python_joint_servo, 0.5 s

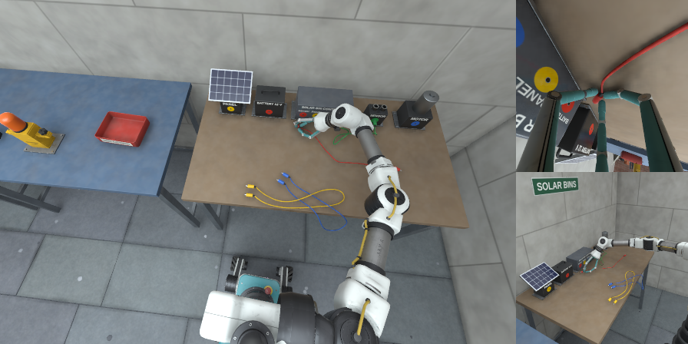R joints 86 25 -87 40 -64 57 34, 838 -70 11, 30 52 -80, -86 50 0, 15, tips 0 -16 199, 5 7 196, -14 8 199. Torso joints 265. Base. Camera 134 4 947, 42 8 -91, 18 -98 0
arm.servo_j([1.500, 0.439, -1.526, 0.702, -1.125, 0.995, 0.595])
arm.gripper.move(0.015)
arm.move_thumb(0.000, -0.016, 0.199)
arm.move_index(0.005, 0.007, 0.196)
arm.move_middle(-0.014, 0.008, 0.199)
torso.move(0.265)
base.move(0.000, 0.000, 0.000)

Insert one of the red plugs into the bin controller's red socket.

arm.servo_j([1.495, 0.436, -1.527, 0.699, -1.127, 0.988, 0.593])
arm.gripper.move(0.000)
arm.move_thumb(0.000, 0.005, 0.192)
arm.move_index(-0.009, -0.005, 0.190)
arm.move_middle(0.011, -0.006, 0.188)
